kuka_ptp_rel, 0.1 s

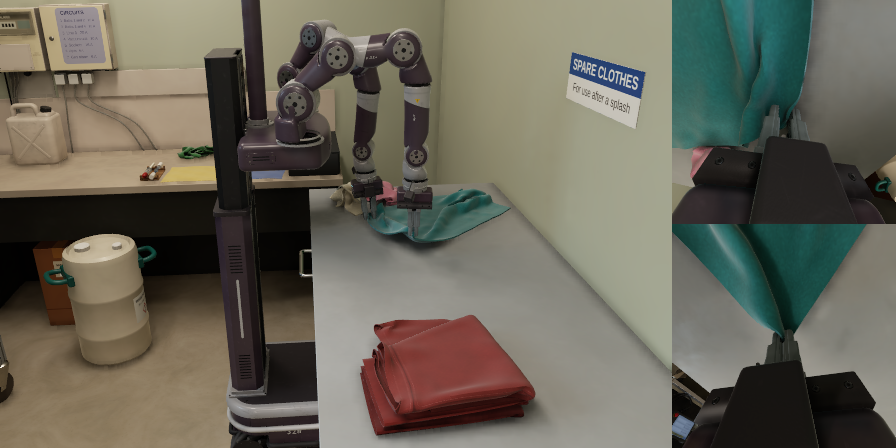R joints 10 44 28 107 0 2 -90, 366 -245 873, -1 0 -100, 98 -18 -1, 4. L joints -39 35 63 88 22 -10 -68, 276 32 814, 8 1 -100, -99 -7 -8, 16. Torso joints 813. Base. Camera 59 -1765 1534, 6 92 -38, 100 -7 -2

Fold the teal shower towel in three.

R: GRIP(0.0)
L: GRIP(9.5)
